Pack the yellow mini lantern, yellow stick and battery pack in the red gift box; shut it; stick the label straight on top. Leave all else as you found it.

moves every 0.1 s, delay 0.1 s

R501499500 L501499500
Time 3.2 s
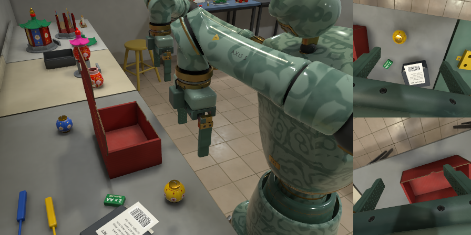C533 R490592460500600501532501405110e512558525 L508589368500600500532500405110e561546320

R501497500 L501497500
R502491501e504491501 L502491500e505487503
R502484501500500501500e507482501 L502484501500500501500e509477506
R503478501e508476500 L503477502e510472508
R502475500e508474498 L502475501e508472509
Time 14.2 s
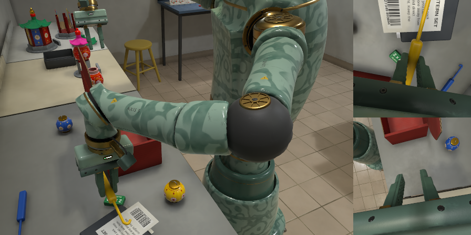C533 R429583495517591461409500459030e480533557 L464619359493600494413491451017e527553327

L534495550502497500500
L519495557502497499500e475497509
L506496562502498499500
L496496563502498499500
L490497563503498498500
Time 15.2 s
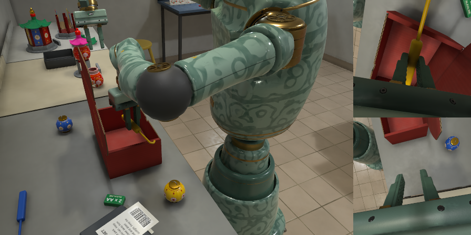C533 R429584495517591461409500459030e480533557 L466617420497600499418497443017e495552351

L478505550
L484507535502499499500
L490508520
L495505508
L499501502
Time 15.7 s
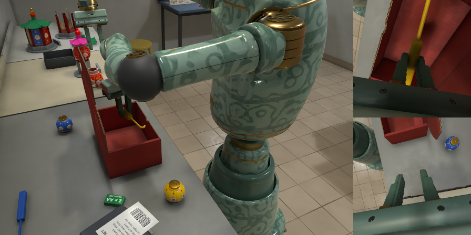C533 R429584495517591461409500459030e480533557 L458620439500600500419500442017e484554372

hold
hold
L500508500
L500518500
L500533500
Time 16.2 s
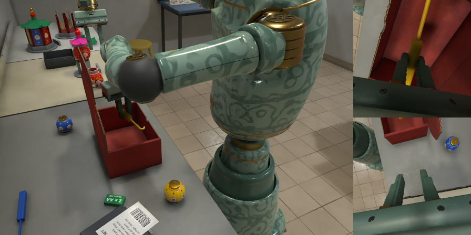C533 R429584495517591461409500459030e480533557 L457623439500600500419500442017e484556372

L500544500
L500546500500500500500
L500540500
L500529500
L500518499500500500515
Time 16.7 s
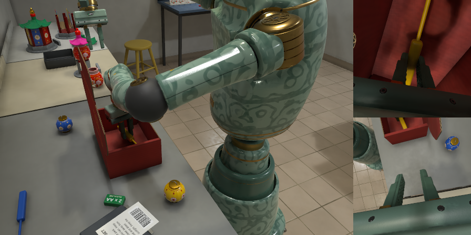C533 R429584495517591461409500459030e480533557 L457644439501600500419501442017e486569375

L501508499
L501502500
hold
L500498500
L500492500
L500482500
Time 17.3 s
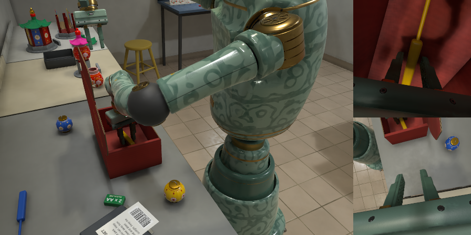C533 R429584495517591461409500459030e480533557 L457647439501600500419501442032e486572376

L500467500
L501454497499500501500
L501451484494503506500
L503455469489506508500
L514467458486512502500
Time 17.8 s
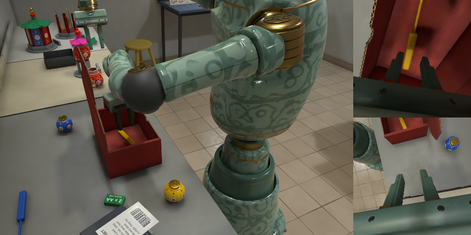C533 R429584495517591461409500459030e480533557 L457629436496600497418495443032e484560372

L527477452485518493540
L538484453486521486540
L544488457488522483540
L547495458488521485526
L548502457488520490500e514497479
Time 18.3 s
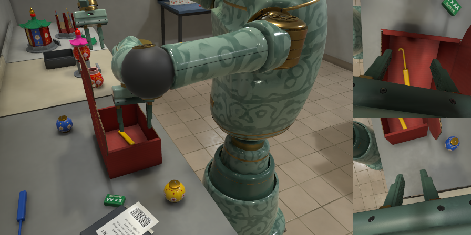C533 R429584495517591461409500459030e480533557 L472617413504597475404497473072e489546360

L546509457488518496500e516505477
L543516458489516499500
L535522460490513501500
L527525464491511502500
L516523474494507502500
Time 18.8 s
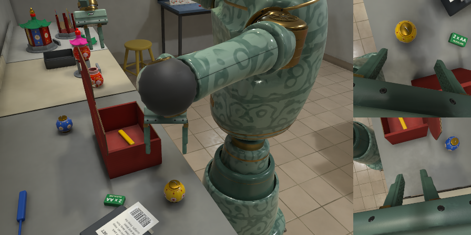C533 R429583495517591461409500459030e480533557 L493621393500590457400502503088e498549348

L507517485
L503509493
hold
hold
hold
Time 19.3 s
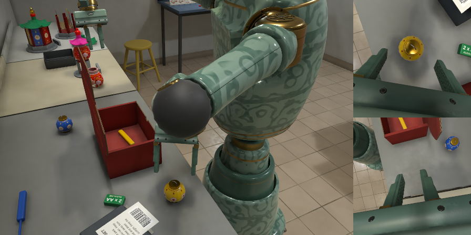C533 R429584495517591461409500459030e480533557 L499630383495587451401500511088e503555344

L501508497
L501517492
L500526487499500500500
L500530485
L500526486
L500518489501500501465
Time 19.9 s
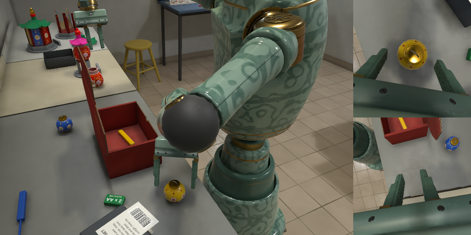C533 R429583495517591461409500459030e480533557 L499639379495586450401501511088e507562341

L500509494
L500503499
hold
L500500500
L500494500500500500494
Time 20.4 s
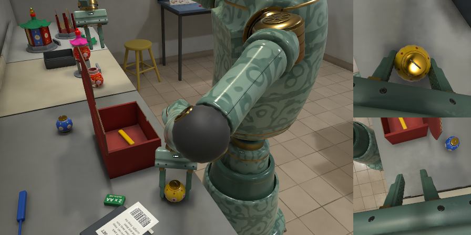C533 R429583495517591461409500459030e480533557 L499646375494586450401500511057e510564339

L499484501500501500500
L495470506500503499500
L488459511500507499500
L477458520500513499500
L469461529500518498500
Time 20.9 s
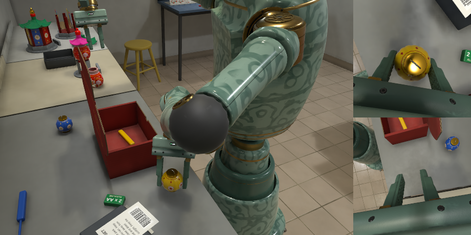C533 R429583495517591461409500459030e480533557 L496634377492587451401500516057e508557339

L463466535500522498500
L460471537501524498500
L459477539501524499500e480495522
L459481542501524500500e481503523
L459490545502524500500e482510524
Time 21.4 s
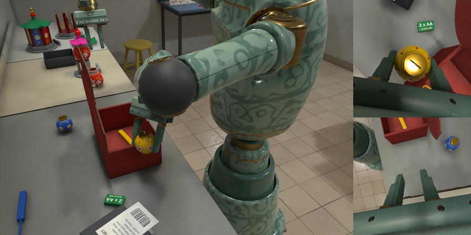C533 R429584495517591461409500459030e480532557 L478618394479588457413504549057e496548350

L459497547503524501500
L460500548503523502500
L461500548502521503500
L464501546501518504500
L468504541500516504500
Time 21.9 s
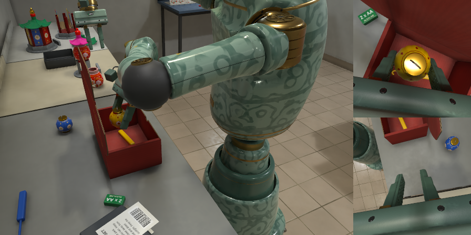C533 R429583495517591461409500459030e480533557 L454614421462589473445502583057e487555365

L478508527500511504500
L488510514500506503500
L496507504
L500503501
hold
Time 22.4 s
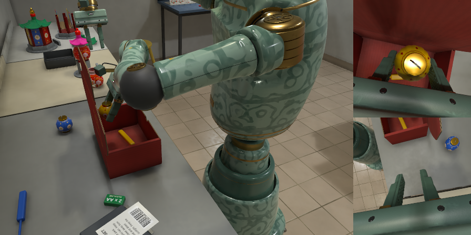C533 R429584495517591461409500459030e480533557 L444618434454587480460500592057e484562375

hold
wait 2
L500500499
L500501499
hold
hold
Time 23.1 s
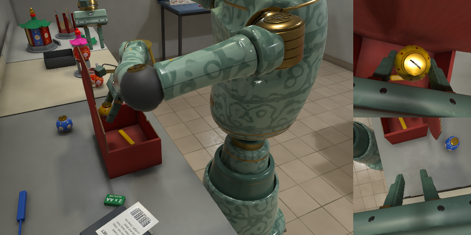C533 R429584495517591461409500459030e480533557 L444618434454587480460500591057e484562375

L501499500
hold
L501503500
L501511500
L502524500
L502538500
L502544500
